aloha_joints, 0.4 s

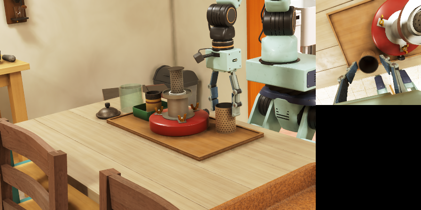R joints -29 25 -14 113 9 43 11, 452 135 84, 0 1 -100, -2 -100 -1, 80. Torso joints 349. Base. Camera 1494 1187 547, -57 -77 -29, -79 61 -7
[-0.511, 0.437, -0.246, 1.967, 0.161, 0.757, 0.192, 0.58, 0.349, 0.000, 0.000, 0.000]

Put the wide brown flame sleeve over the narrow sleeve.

[-0.510, 0.438, -0.246, 1.967, 0.162, 0.755, 0.191, 0.40, 0.349, 0.000, 0.000, 0.000]
